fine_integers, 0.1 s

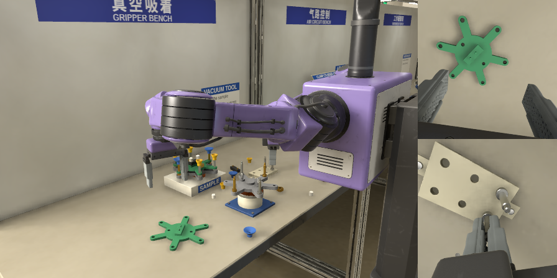R 489 -305 51, 0 0 -100, 58 -81 0, 8. L 449 336 197, 0 0 -100, 40 92 0, 94. Base. Camera -254 926 585, 64 -71 -29, -75 -67 -3
48861,-30489,5064,-29862,-9618,-14,762,44921,33643,19707,-6396,-30755,-8,9400,0,0,0

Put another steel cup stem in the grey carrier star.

48865,-30417,6800,-29863,-9615,-12,0,44897,33664,19701,-6397,-30755,-6,9400,7,0,4
